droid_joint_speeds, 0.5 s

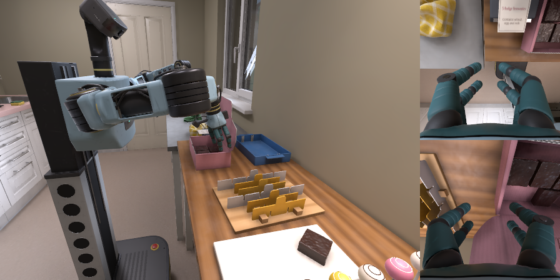R joints 105 35 -100 112 86 -79 -18, 471 -77 132, 27 3 -96, -9 100 0, 64, tips 19 -40 131, 19 40 131, -19 40 131, -19 -40 131. L joints 112 81 -91 126 -74 105 -42, 357 306 201, 0 0 -100, 0 -100 0, 28, tips 19 22 131, 19 -22 131, -19 -22 131, -19 22 131. Torso joints 662. Base. Camera 262 -785 420, 21 91 -35, 98 -22 1

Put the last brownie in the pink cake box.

[-0.03, 0.54, -0.03, -0.18, 0.04, 0.09, -0.91, 0.42, 0.000, 0.000, 0.000, 0.000, 0.000, 0.000, 0.000, 0.000, 0.000, 0.000, 0.000, 0.000, 0.00, 0.00, 0.00, 0.00, -0.01, -0.01, 0.00, 0.75, 0.000, 0.000, 0.000, 0.000, 0.000, 0.000, 0.000, 0.000, 0.000, 0.000, 0.000, 0.000, 0.002, 0.000, 0.000, 0.000]
